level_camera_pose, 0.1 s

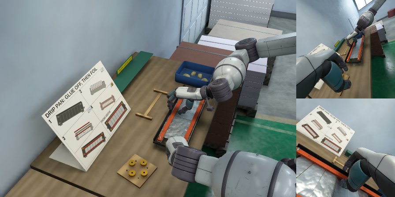R 130 894 1011, -34 92 17, -84 -38 39, 31, tips 21 29 153, 30 79 154, 6 82 154. L 96 798 609, -3 98 17, 19 17 -97, 34, tips 21 -31 153, 30 -85 155, 6 -85 154. Base. Camera 962, 0 64 77, 100 0 0
R532724503466592517416462539031t500500500i500500500m500500500 L524700402497598517519517403034t500500500i500500500m500500500 B500500500

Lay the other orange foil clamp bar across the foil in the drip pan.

R532724503466592517416462539040t500501500i499511500m500506500
